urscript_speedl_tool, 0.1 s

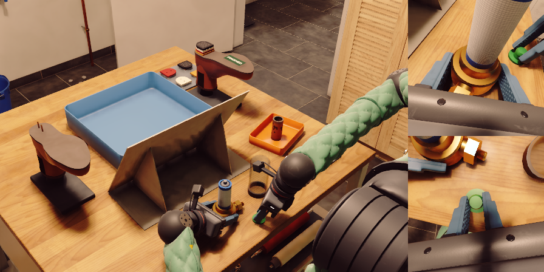R 162 972 928, -36 92 16, 40 0 92, 20. L 61 972 940, 60 42 68, 75 0 -67, 68. Camera 993, 0 60 80, 100 -1 0

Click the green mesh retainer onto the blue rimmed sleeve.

speedl(in_tool([0.029, 0.000, -0.065, 0.00, 0.00, 0.00]), a=5) # right
rq_move(255) # right
speedl(in_tool([0.000, 0.000, 0.000, 0.00, 0.00, 0.00]), a=5) # left
rq_move(121) # left
